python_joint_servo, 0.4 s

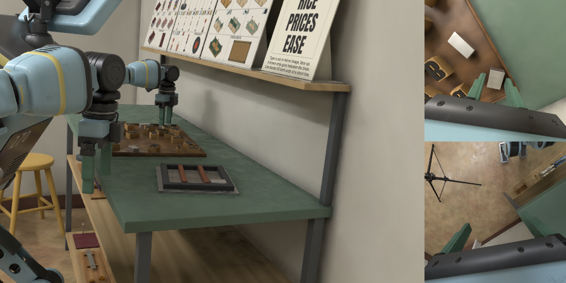R joints 141 71 -91 131 -75 98 -119, 380 -305 118, 0 0 -100, 0 100 0, 110. L joints 109 81 -69 38 82 -93 -69, 359 811 30, -1 0 -100, 43 91 0, 42. Torso joints 321. Base. Camera 625 -1198 410, -3 98 -22, 100 5 8
right.servo_j([2.458, 1.237, -1.595, 2.289, -1.310, 1.708, -2.073])
right.gripper.move(0.110)
left.servo_j([1.903, 1.412, -1.198, 0.661, 1.433, -1.626, -1.201])
left.gripper.move(0.042)
torso.move(0.321)
base.move(0.000, 0.000, 0.000)

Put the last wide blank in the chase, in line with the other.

left.servo_j([1.902, 1.412, -1.197, 0.661, 1.432, -1.626, -1.193])
left.gripper.move(0.000)
